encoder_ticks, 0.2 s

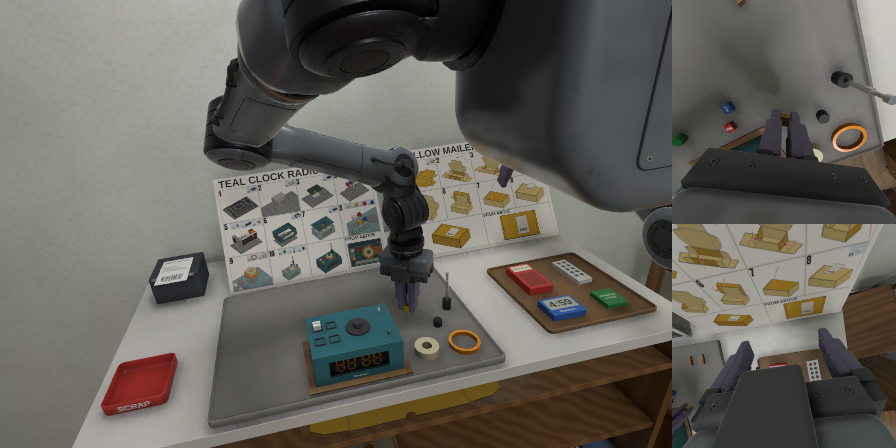R joints 8 -1 4 110 -3 -93 -1, 537 -260 214, 42 0 -91, 0 -100 0, 94. L joints 65 25 -105 98 -66 -26 -60, 359 100 53, 0 0 -100, -64 -77 0, 13. Torso joints 680. Base. Camera -278 320 557, 90 -12 -42, -18 -98 -10
2136,2031,2090,3304,2016,988,2035,94,2782,2338,848,3162,1297,1751,1369,13,680,0,0,2048

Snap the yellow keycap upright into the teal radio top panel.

2136,2032,2089,3304,2016,988,2036,94,2825,2383,863,3258,1244,1765,1380,0,680,0,0,2048
